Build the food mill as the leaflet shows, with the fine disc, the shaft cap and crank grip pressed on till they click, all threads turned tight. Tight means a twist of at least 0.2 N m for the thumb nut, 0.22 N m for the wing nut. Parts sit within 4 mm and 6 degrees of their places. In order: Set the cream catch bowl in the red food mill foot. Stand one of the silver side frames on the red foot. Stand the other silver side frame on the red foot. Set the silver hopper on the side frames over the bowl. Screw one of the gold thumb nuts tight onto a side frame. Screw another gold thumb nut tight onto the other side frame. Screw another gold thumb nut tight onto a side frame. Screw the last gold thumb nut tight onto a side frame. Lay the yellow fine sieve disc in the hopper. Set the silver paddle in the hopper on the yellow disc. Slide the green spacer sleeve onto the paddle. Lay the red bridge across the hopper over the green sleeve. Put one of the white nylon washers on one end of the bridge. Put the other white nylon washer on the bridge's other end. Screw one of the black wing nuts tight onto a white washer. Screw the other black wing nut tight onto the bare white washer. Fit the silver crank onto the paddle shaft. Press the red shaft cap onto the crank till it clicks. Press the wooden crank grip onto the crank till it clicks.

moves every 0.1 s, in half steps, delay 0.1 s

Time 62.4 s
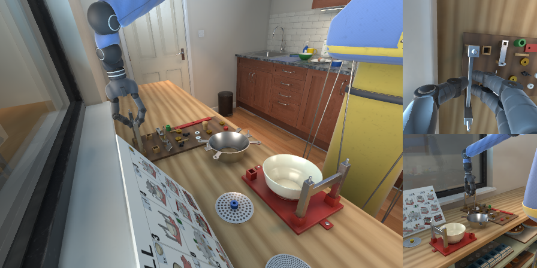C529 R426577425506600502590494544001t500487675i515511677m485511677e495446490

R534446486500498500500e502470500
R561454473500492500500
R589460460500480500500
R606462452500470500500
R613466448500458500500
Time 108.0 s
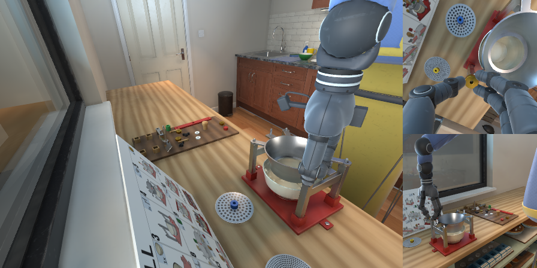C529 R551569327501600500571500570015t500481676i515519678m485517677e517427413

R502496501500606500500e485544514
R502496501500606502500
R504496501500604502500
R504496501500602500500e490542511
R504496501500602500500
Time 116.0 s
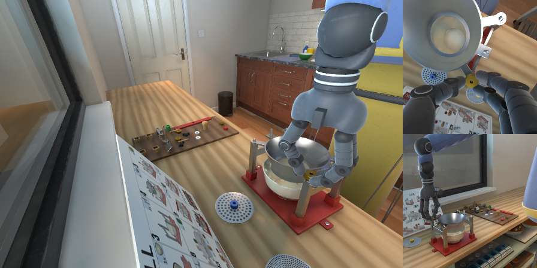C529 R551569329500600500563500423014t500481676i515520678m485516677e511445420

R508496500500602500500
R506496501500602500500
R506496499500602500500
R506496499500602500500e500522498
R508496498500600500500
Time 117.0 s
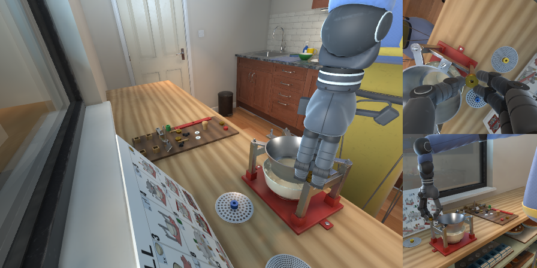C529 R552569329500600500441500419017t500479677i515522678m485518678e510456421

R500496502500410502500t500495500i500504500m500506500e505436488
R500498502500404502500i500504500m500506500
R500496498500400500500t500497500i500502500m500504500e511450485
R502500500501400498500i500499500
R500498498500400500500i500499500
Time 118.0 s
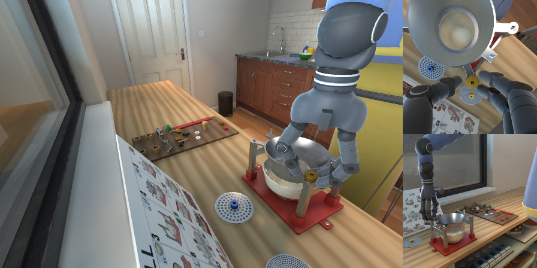C529 R551569328500600500589500454029t500474677i515525678m485525678e513436417

R503498497500398500500
R501498498500396500500e515466484
R503498497500396500500
R503498497500396500500e520458481
R506498499500396500500
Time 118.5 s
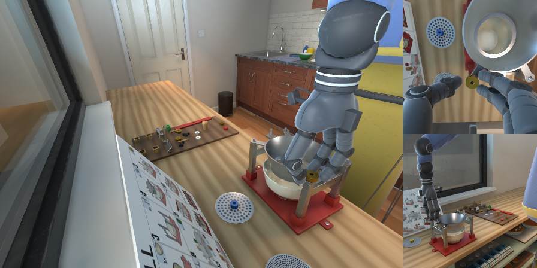C529 R551569328501600500590499543029t500474677i515525678m485525678e516428413

R504496499500396500500
R504498499500394500500e522464480
R504498499500396500500
R504496499500396500500e529458477
R506498501500394500500
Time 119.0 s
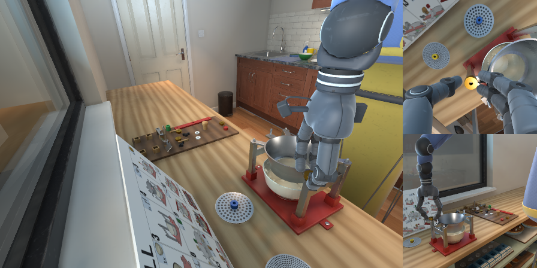C529 R552569327500600501519499598029t500474677i515525678m485525678e523417408

R506498499500394500500
R506498501500396500500e533462476
R505498503500396498500
R505496503500394498500
R505498503500394500500e537466475
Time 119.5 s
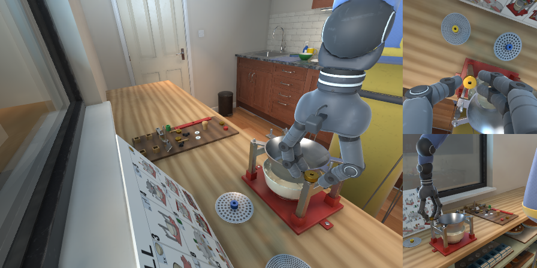C529 R552569327500600500431500572029t500474677i515525678m485525678e532405402

R502498501500396500500
R503498503500406500500t500506500i500495500m500496500
R502496501500436500500
R502498501500468500500t500506500i500495500m500496500e500502498
R502498500500488500500t500501500i500495500m500496501
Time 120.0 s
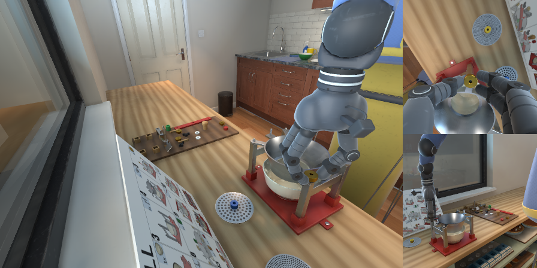C529 R553569328500600500400500505021t500478677i515521678m485522678e540397396

Rm500496500
Rt500505498i500498499m500499499
Rt500510496i500496498m500497498
R504498499500514500500t500514495i500493497m500494497
R502498500500552500500i500492497
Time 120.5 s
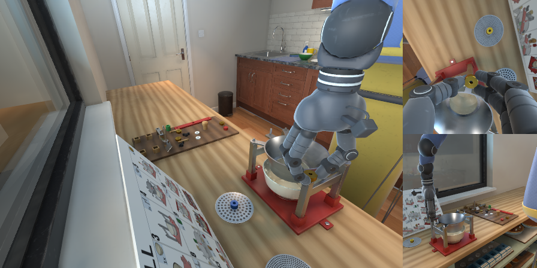C529 R553569328500600500400500503016t500480676i515519678m485519677e540397396

R501496498500586500500m500493498
R501496496500604500500i500491497m500494498
R499496496500608502500e462546521
R499496496500606502500
R501496496500608502500e466544520
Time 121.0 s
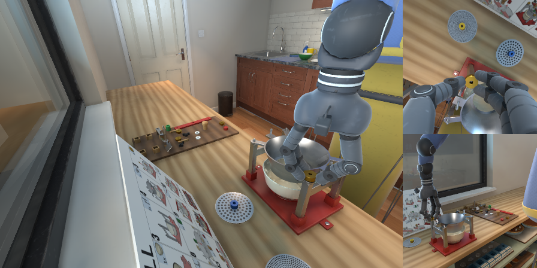C529 R552569327500600500433500574015t500481676i515519678m485518677e531406402

R501496498500606500500
R500496498500606500500
R498496500500606502500e470548521
R500496498500606502500
R501496498500608502500e477546516
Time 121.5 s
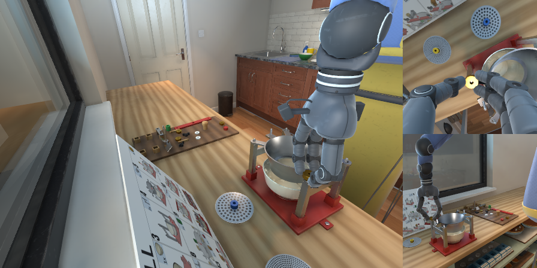C529 R552569327500600500522500598015t500481676i515519678m485518677e522417408

R500496500500608500500
R500496502500606500500e479542517
R500496502500606502500
R502496501500606502500
R504496501500594500500t500507498i500494498m500495499
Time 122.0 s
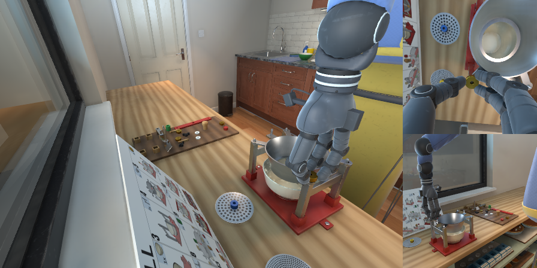C529 R551569328500600500593500537015t500481676i515519678m485520677e516428413

R504496501500554500500t500501500i500499500m500498500e492522508
R504496499500516500500t500499500i500501500m500500499
R506502499500496502500t500497500i500503500m500501499
R504506499t500503499i500498499m500497499
R504504499500500500500t500508497i500494498m500494499
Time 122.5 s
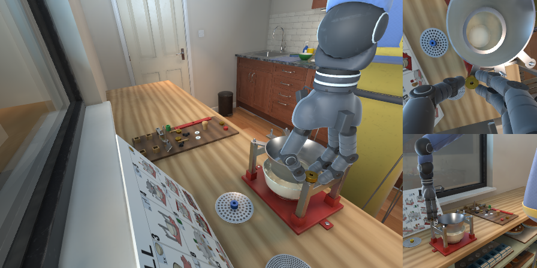C529 R551569328500600500600500507019t500479677i515519678m485522677e514433415

R502504500t500513496i500491498m500491498
R502504500500502500500t500513496i500491498m500491498
hold
Rm500491497
hold
Rt500515493i500488496m500487495
R504504499500504500500t500524488i500482493m500481492
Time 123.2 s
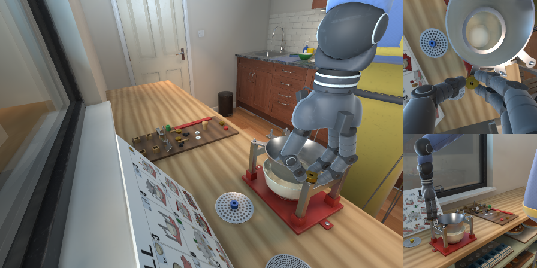C529 R551570328501600500600499505015t500482676i515518677m485520678e514433415

R504504499500512500500t500526486i500480492m500479491
R504504501500528502500t500526487
R504502501499540502500i500481493
R504502499498546500500m500478491
R504502499500544500500e495516505
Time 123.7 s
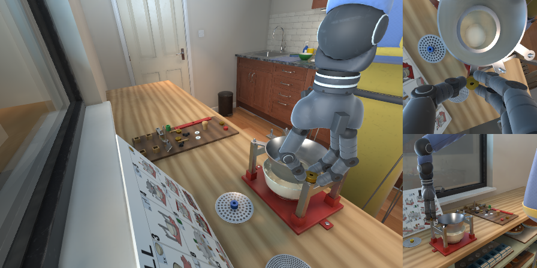C529 R551570328500600500599500488012t500483676i515516676m485520677e513436416

R504502499500540502500i500484494
R504502499500534502500
R504502499500524500500
R502502500500518500500
R502502500500514500500
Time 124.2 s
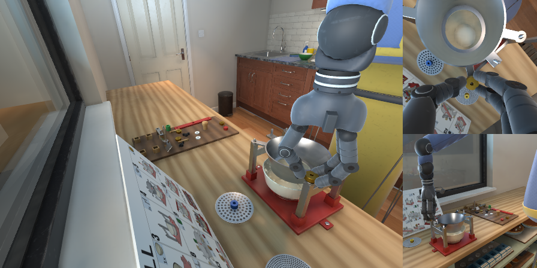C529 R551570329500600500591500458012t500483676i515516677m485520677e512439417

R501502498500512500500
R503502497500512502500
R503502497500516502500
R501502498500522500500
R502502500500524500500
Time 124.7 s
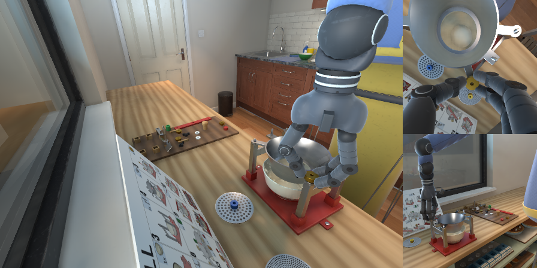C529 R551570329500600500585500448012t500483676i515515677m485520677e512440417

R502502500500520500500
R501502498500516502500
R501502498500512502500
R501502498500512500500
R501502498500512500500
